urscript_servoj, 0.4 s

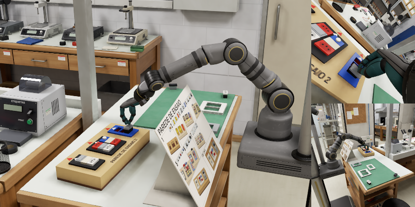R joints -21 38 3 78 -35 35 53, 612 195 103, 2 1 -100, 99 -10 2, 0, tips 13 36 103, 17 46 104, 3 46 104. Torso joints 586. Base. Camera 19 1576 793, 30 -88 -38, -95 -32 0
servoj([-0.3679, 0.6607, 0.0585, 1.3563, -0.6048, 0.6091, 0.9187])
rq_move(255)
set_thumb([0.013, 0.036, 0.103])
set_index([0.017, 0.046, 0.104])
set_middle([0.003, 0.046, 0.104])
set_torso([0.586])
set_base([0.000, 0.000, 0.0000])

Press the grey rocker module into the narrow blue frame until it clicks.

servoj([-0.3683, 0.7060, 0.0549, 1.3497, -0.6079, 0.5881, 0.9184])
rq_move(240)
set_thumb([0.013, 0.031, 0.104])
set_index([0.017, 0.047, 0.105])
set_middle([0.003, 0.048, 0.105])
